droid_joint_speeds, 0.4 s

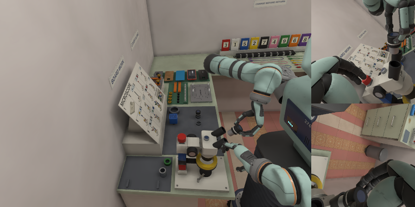R joints 108 41 -51 128 122 -108 18, 350 15 1134, 70 -14 -70, -29 84 -46, 24, tips 13 21 104, 18 57 105, 3 57 105. L joints 52 79 -16 128 122 -55 8, 420 135 1124, 20 -43 -88, -36 81 -47, 54, tips 12 -6 105, 17 -73 105, 3 -73 105. Torso joints 220. Base. Camera 623 505 1681, 3 -79 -62, -99 5 -12

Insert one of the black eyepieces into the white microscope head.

[-0.06, -0.13, -0.11, -0.06, -0.21, 0.00, -0.04, 0.89, 0.000, 0.000, 0.000, 0.000, 0.000, 0.000, 0.000, 0.000, 0.000, 0.00, 0.00, 0.00, 0.00, 0.00, 0.00, 0.00, 0.33, 0.000, 0.000, 0.000, 0.000, 0.000, 0.000, 0.000, 0.000, 0.000, 0.000, 0.000, 0.000, 0.000]
